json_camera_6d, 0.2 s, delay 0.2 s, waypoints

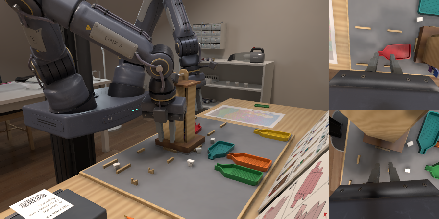R 6 77 741, 8 86 51, 96 7 -26, 22. L 121 -9 982, 18 97 15, -58 23 -78, 29. Base. Camera 354, -1 -96 -28
{"right": {"position": [0.006, 0.077, 0.741], "rotation": [0.260, -0.507, 0.822, 0.963, 0.069, -0.262], "gripper": 0.022}, "left": {"position": [0.121, -0.009, 0.982], "rotation": [0.794, -0.050, -0.606, -0.581, 0.231, -0.780], "gripper": 0.029}, "base": [0.000, 0.000, 0.000]}

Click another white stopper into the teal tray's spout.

{"right": {"position": [0.034, 0.080, 0.742], "rotation": [0.103, -0.515, 0.851, 0.994, 0.025, -0.106], "gripper": 0.022}, "left": {"position": [0.121, -0.009, 0.981], "rotation": [0.794, -0.050, -0.606, -0.581, 0.231, -0.780], "gripper": 0.029}, "base": [0.000, 0.000, 0.000]}
